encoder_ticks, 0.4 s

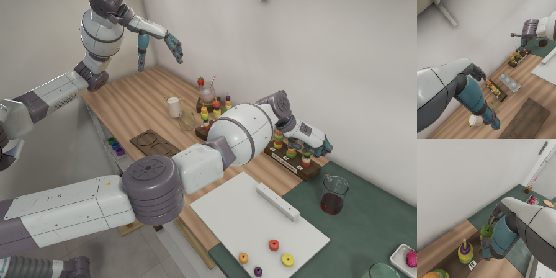R joints 123 11 -96 43 -119 68 -86, 1090 -82 97, 19 23 -95, 67 -74 -4, 26, tips 25 26 133, 25 90 134, 9 54 84. L joints 113 50 -38 112 68 -112 45, 689 274 398, 0 0 -100, -100 0 0, 119, tips 21 14 152, 30 -130 154, 6 -130 154. Torso joints 366. Base. Camera 584 -700 756, 19 78 -60, 94 -32 -11
3444,2169,957,2535,692,2816,1067,26,25,26,133,25,90,134,9,54,84,3336,2614,1620,3321,2821,773,2556,119,21,14,152,30,-130,154,6,-130,154,366,0,0,2048

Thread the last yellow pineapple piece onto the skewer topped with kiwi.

3477,2168,969,2532,709,2845,1044,26,24,26,133,25,90,134,9,54,92,3336,2614,1620,3321,2820,773,2556,119,22,14,152,30,-130,154,6,-130,154,366,0,0,2048
